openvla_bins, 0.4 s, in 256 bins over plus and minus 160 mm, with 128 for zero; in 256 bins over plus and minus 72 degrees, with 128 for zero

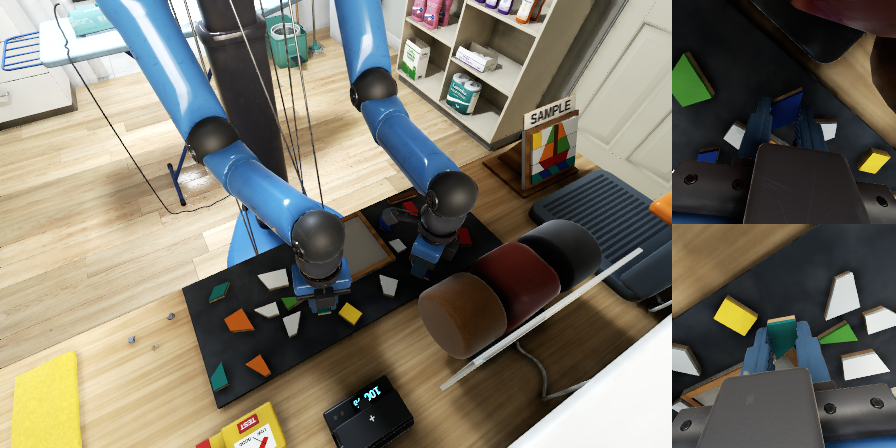R -25 153 640, 0 61 79, -99 13 -11, 25. L 181 88 693, 0 60 80, -51 68 -52, 25. Base. Camera 1449, 0 -60 -80

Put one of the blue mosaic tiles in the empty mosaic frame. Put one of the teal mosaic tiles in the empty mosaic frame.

109 72 170 128 169 181 53 128 128 127 128 128 128 54 128 128 128
